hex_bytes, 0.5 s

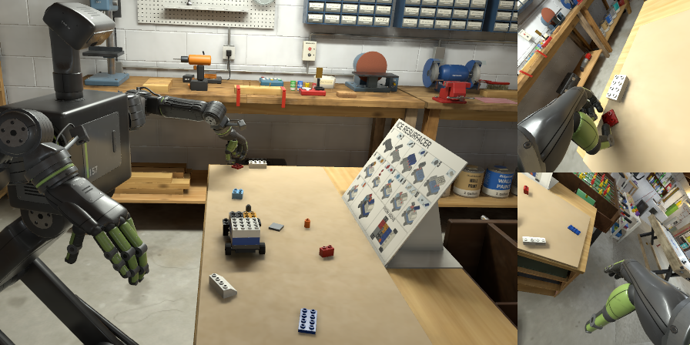R -214 374 624, 0 100 0, 97 0 -24, 96, tips 15 -12 123, 21 106 124, 4 106 125, -13 107 122, -28 104 102. L -57 534 1611, 0 100 -1, -59 0 -81, 14, tips 17 -27 106, 17 -68 108, 6 -43 74, -10 -40 66, -21 -39 60. Base. Camera 563, 2 33 94, 100 -5 0

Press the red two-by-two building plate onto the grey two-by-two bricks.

8008008008008008000008008008008008008008008008008008008008008008008207FF808800800800DC1800800800800800800800800800800800800800800800800800800
